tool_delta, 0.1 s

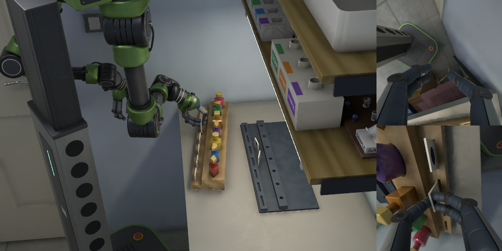R -22 1242 1729, 34 94 9, -94 32 14, 0, tips 0 -18 146, 12 -3 139, -12 -3 138. L -331 1212 1778, 0 100 -1, 46 0 89, 31, tips 0 25 146, 12 -23 147, -12 -24 147. Base. Camera 2108, -3 59 81, 100 5 0

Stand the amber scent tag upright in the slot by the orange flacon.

R501500500500500500500t500512496i500493497m500493496 L500500500500500500501t500500500i500500500m500500500 B500500500
